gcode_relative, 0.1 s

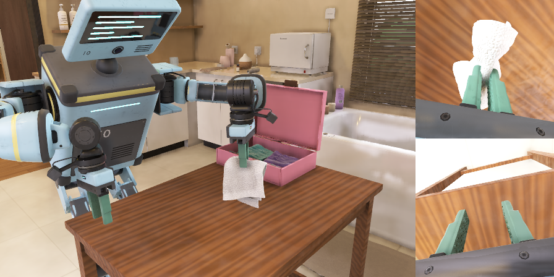R 492 -198 847, 13 1 -99, -99 -10 -13, 47. L 556 219 895, 7 0 -100, 52 -86 3, 10. Base. Camera 1254 -448 1287, -75 58 -31, 61 79 -3

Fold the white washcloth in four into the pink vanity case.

T2 G91 G1 X0.6 Y16.0 Z0.9 A0.0 B-0.4 C1.9 S6.1
